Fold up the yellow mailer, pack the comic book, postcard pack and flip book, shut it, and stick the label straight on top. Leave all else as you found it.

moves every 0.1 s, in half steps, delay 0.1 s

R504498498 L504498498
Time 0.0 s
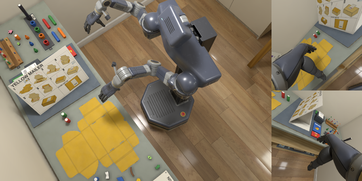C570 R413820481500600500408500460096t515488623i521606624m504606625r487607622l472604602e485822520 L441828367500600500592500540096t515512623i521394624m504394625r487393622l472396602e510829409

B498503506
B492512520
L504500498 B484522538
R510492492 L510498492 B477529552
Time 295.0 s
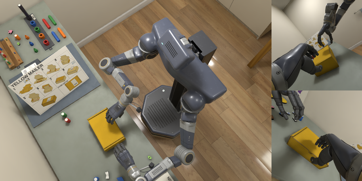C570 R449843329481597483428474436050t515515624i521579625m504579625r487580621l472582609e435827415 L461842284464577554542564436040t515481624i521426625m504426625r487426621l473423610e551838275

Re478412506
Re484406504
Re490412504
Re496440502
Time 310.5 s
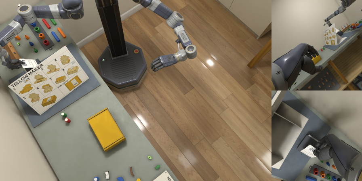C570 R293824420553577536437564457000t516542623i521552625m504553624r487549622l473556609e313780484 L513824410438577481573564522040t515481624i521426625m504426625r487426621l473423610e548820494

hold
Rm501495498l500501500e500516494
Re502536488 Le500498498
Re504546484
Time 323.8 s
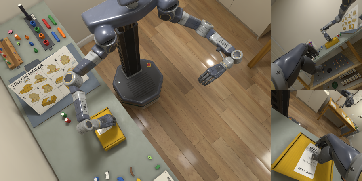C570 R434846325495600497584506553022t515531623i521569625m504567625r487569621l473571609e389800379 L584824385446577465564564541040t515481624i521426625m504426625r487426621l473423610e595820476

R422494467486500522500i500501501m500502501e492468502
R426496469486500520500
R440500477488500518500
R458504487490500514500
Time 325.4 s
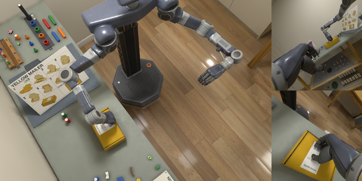C570 R433849329471594482579534550028t515526624i521569625m504568625r487569621l473571609e385796383 L584824385446577465564564541040t515481624i521426625m504426625r487426621l473423610e595820476

R490480484i500498500
R471490464
R455496447i500497500
R445498437e522480472
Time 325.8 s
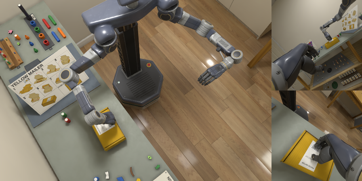C570 R431845325471594482580534550028t515526624i521570626m504569625r487569621l473571609e386795381 L584824385446577465564564541040t515481624i521426625m504426625r487426621l473423610e595820476

R443500435
R449498439
R465502455
R480508474
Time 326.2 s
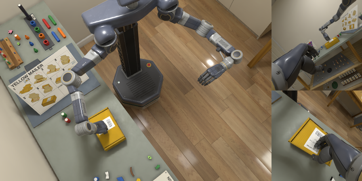C570 R420845311472594483580533550028t515526624i521568626m504569625r487569621l473571609e391791375 L584824385446577465564564541040t515481624i521426625m504426625r487426621l473423610e595820476

R496516494
R510518508
R528512522
R544504531e492508508
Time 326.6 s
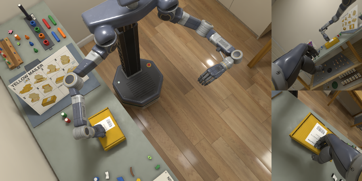C570 R418848308471594483580534550027t515526624i521566625m504569625r487569621l473571609e393792373 L584824385446577465565564541040t515481624i521426625m504426625r487426621l473423610e595820476

R555504537i500504500e492506508
R559502539i500505500e494510508
R559502539e498510504
R555500537i500505501e500508502
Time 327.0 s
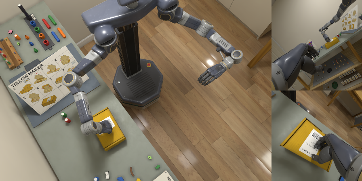C570 R429849315471594482579534550026t515526624i521566625m504568625r487569621l473571609e391794375 L584824385446577465564564541040t515481624i521426625m504426625r487426621l473423610e595820476

R544496531
R532488526t500497500i499506501m500503500r500502500l500502500
R524470524500500498500m500502500
R520454526502500496500t500495500i500503500m500504500r500504500l500504500
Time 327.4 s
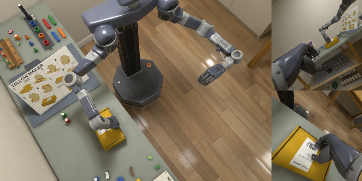C570 R439848321471594482579534550030t515525624i521571626m504569625r487570621l473571609e391795376 L584824385446577465564564541040t515481624i521426625m504426625r487426621l473423610e595820476

R520450530504500494500t500495500i501502500m500504500r500504500l500505500
R523452534504500494500m500504500r500504500e496482500
R523454536504500494500t500494500i500505500m500506500r500506500l500506500e494482502
R523456538504500494500t500497500i500503500m500504500r500503500l500503500e496490502
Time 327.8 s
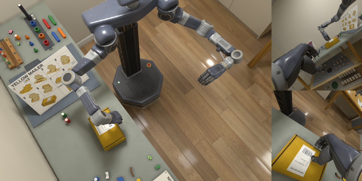C570 R444838327474595484581530551039t515520624i521574626m504574625r487574621l472577609e390792376 L584824385446577465564564541040t515481624i521426625m504426625r487426621l473423610e595820476

R523456538504500494500t500493500i500507500m500507500r500507500l500506500e496490502
R523458538504500494500t500497500i500503500m500503500r500503500l500503500
R518468532504502494500t500493500i500506500m500506500r500507500l501505500
R512478524504502496500r500504500l500504500
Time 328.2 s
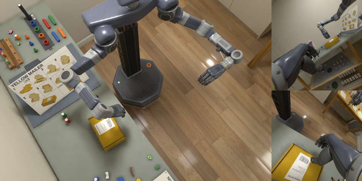C570 R449829335479597486582525552051t515514624i521580626m504580625r487581622l472582610e388790377 L584825385446577465564564541040t515481624i521426625m504426625r487426621l473423610e595820476

R506488514
hold
hold
hold
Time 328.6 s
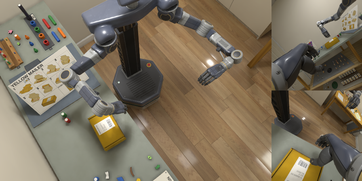C570 R451826338480597488583523552059t515510624i521584626m504584625r487584622l472586610e388790377 L584824385446577465564564541040t515481624i521426625m504426625r487426621l473423610e595820476

hold
hold
hold
R498500502
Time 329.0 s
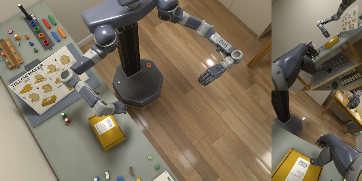C570 R451826338480597488583523552059t515509624i521584626m504584625r487585622l472587610e388790377 L584824385446577465564564541040t515481624i521426625m504426625r487426621l473423610e595820476

hold
hold
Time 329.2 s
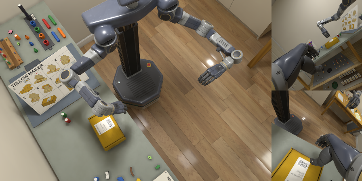C570 R451826338480597488583523552059t515509624i521584626m504584625r487585622l472587610e388790377 L584824385446577465564564541040t515481624i521426625m504426625r487426621l473423610e595820476

hold
hold
hold
hold
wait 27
done
